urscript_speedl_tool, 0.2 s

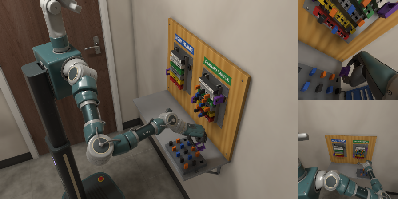R 206 947 869, 28 96 -8, 95 -26 17, 20, tips 15 23 124, 15 70 126, 7 45 63, -10 43 56, -22 42 51. Base. Camera 1974, -2 62 79, 100 3 0

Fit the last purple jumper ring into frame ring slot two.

speedl(in_tool([0.097, -0.018, -0.113, -0.57, -0.24, 0.32]), a=5)
rq_move(243)
set_thumb([0.000, 0.000, 0.000])
set_index([0.000, 0.000, 0.000])
set_middle([0.000, 0.000, 0.000])
set_ring([0.000, 0.000, 0.000])
set_little([0.000, 0.000, 0.000])
set_base([0.000, 0.000, 0.00])
